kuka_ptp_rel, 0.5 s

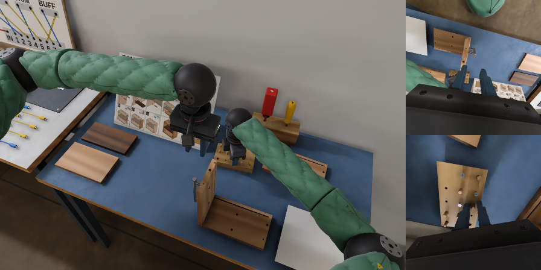R joints 61 30 -74 91 65 -90 -63, 810 -87 44, 0 0 -100, -87 -50 0, 18. L joints 84 28 -78 120 90 -101 -88, 597 -30 339, -1 0 -100, 0 100 0, 30. Torso joints 754. Base. Camera 181 -216 931, 60 24 -76, 37 -93 0

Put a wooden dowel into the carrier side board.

R: PTP_REL {A1 -0.01, A2 -0.02, A3 0.01, A4 0.01, A5 0.08, A6 -0.05, A7 0.03}
R: GRIP(0.0)
